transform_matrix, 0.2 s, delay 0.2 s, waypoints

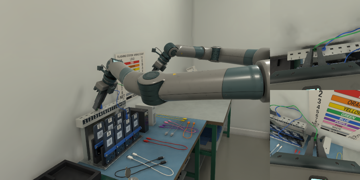R 795 -229 342, 63 13 -77, 19 -98 0, 12. L 920 128 264, 55 0 -84, -1 -100 0, 16. Base. Camera 222 917 566, 49 -85 -21, -87 -49 -5
right matrix: 0.751 0.194 0.631 0.795 0.148 -0.981 0.126 -0.229 0.643 -0.001 -0.766 0.342; gripper: 0.012
left matrix: 0.837 -0.006 0.547 0.920 -0.005 -1.000 -0.003 0.128 0.547 0.000 -0.837 0.264; gripper: 0.016
base: 0.000 0.000 0.000

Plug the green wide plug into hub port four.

right matrix: 0.755 0.188 0.629 0.797 0.144 -0.982 0.120 -0.230 0.640 0.000 -0.768 0.342; gripper: 0.000
left matrix: 0.819 -0.007 0.574 0.920 -0.005 -1.000 -0.005 0.128 0.574 0.001 -0.819 0.248; gripper: 0.000
